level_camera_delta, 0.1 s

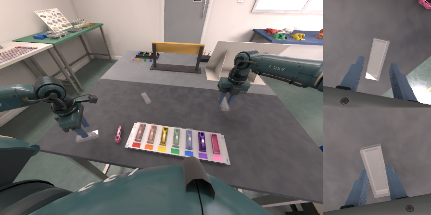R 311 391 420, 0 100 -1, 99 0 -16, 30. L -320 411 269, 0 100 0, 33 0 -94, 44. Base. Head 13 46. Camera 469, 0 72 70, 100 0 0

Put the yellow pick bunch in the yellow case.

R500500500500500500491 L499503499500500500500 B500500500
